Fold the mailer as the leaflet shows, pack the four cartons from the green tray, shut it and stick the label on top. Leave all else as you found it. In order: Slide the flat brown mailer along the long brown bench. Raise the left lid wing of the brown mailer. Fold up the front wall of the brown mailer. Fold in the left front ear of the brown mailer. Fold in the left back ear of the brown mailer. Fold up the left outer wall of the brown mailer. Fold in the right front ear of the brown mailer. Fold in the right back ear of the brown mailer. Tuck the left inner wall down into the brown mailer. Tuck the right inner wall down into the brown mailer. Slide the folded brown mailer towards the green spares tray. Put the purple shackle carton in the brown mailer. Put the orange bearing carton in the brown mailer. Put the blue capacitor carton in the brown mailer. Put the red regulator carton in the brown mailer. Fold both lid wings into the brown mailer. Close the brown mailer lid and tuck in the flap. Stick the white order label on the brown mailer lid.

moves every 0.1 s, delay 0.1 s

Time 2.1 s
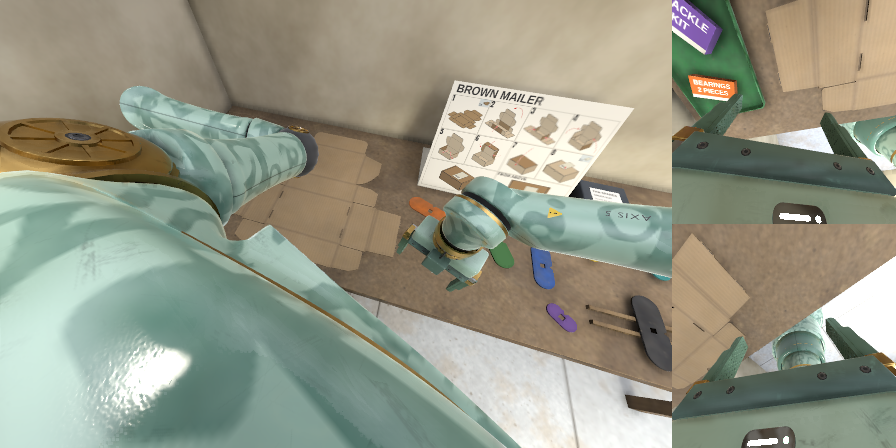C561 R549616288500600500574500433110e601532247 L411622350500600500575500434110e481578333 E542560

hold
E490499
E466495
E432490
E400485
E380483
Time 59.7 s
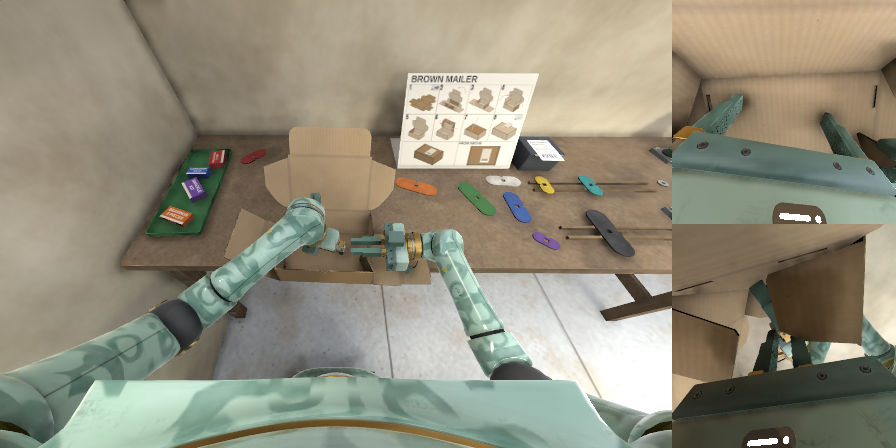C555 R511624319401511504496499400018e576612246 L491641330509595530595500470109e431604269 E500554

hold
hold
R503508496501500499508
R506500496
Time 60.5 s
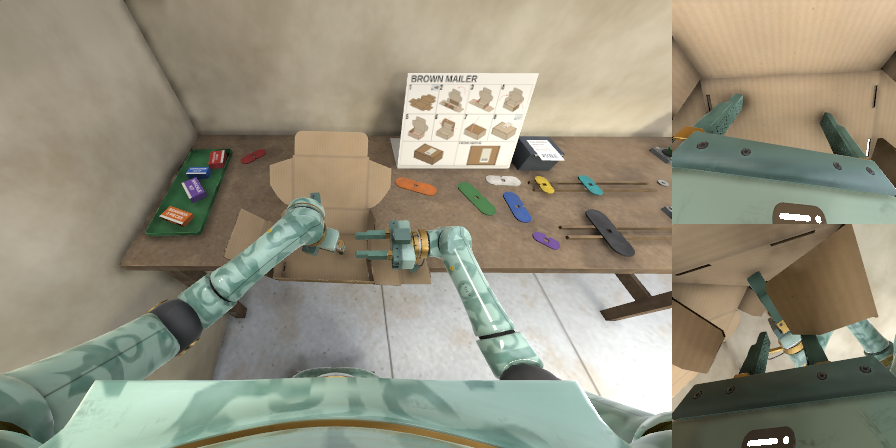C555 R514620319401513504496498400042e580611246 L491641330509595530595500470109e431604269 E500554

R509483524485500501524e509489527
R508489525483500501500e508488528
R508492526483500501518
R507500531483500501500
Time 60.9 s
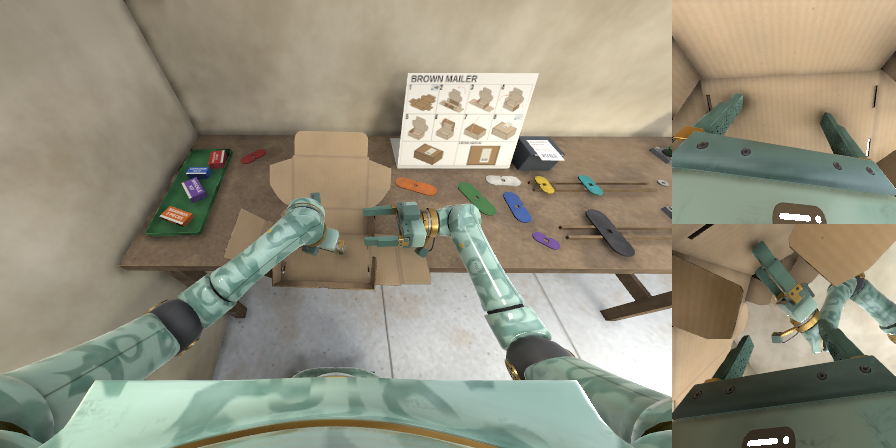C555 R518612327401513502496481402091e585607256 L491641330509595530595500470109e431604269 E500554

R506507534484500501500
R503507524490500500500
R501503510
hold
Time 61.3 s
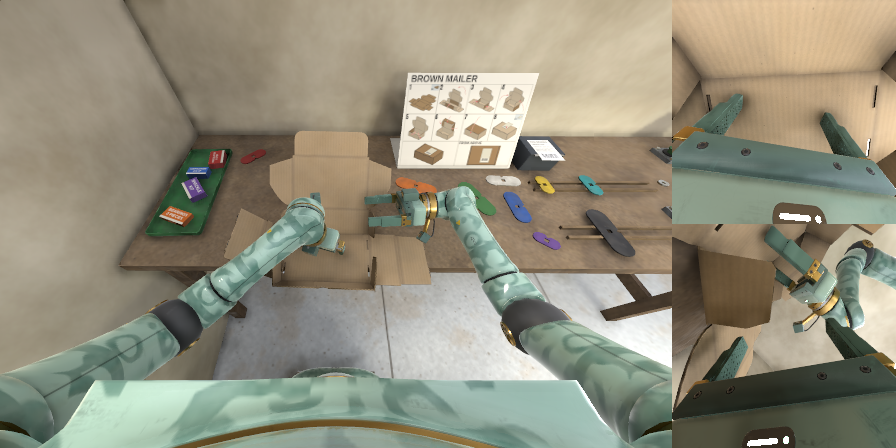C555 R521612340401511498497458409110e584601269 L491641330509595530595500470109e431604269 E500554

hold
hold
hold
R500502501
R500502502
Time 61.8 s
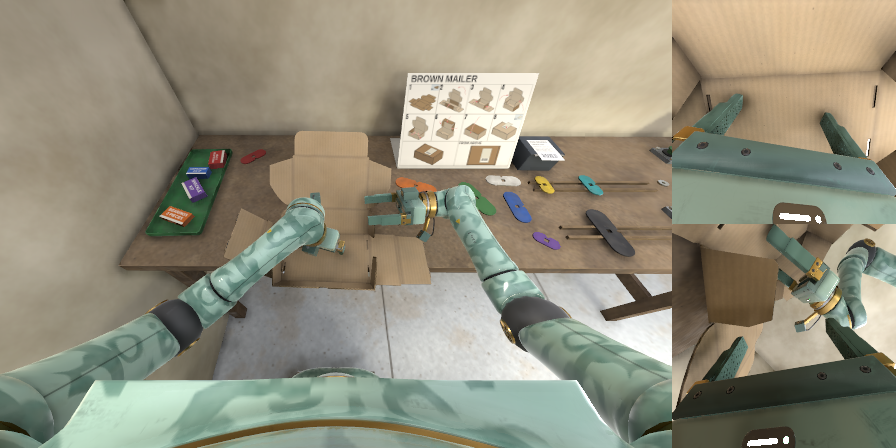C555 R521613340401512499496458409110e584601269 L491641330509595530595500470109e431604269 E500554

R500502502
hold
hold
hold
R494513501
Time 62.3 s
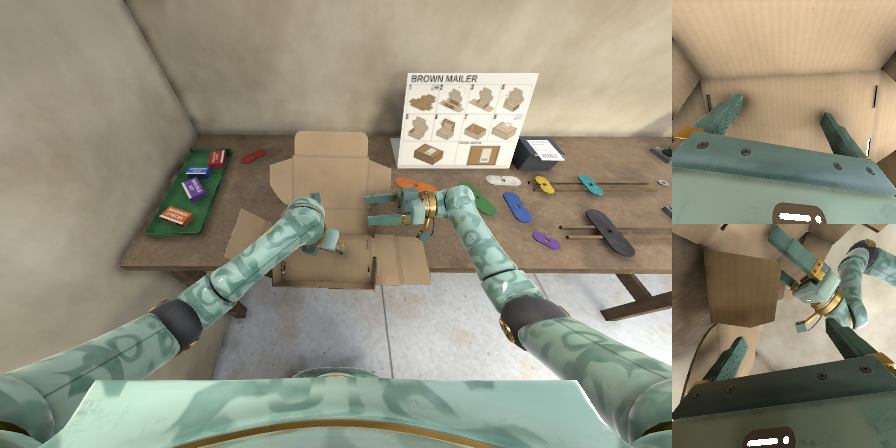C555 R521613341401512499496458409110e584601270 L491641330509595530595500470109e431604269 E500554

R489523499502500500500
R490517490507500500500
R497505480512501499500
R500500473513501499500e503516467
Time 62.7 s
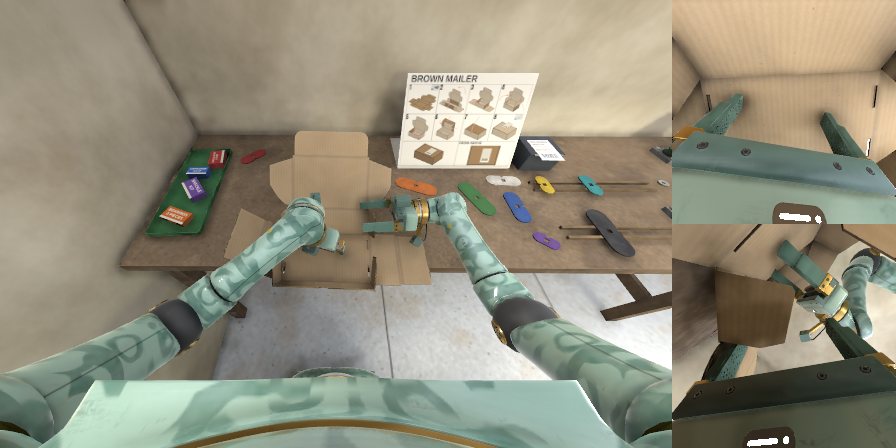C555 R518619340401512499496460408110e581603268 L491641330509595530595500470109e431604269 E500554

R500500471510500500500
R498503470506499500500
R498506471503499500500
R499508474501499500500
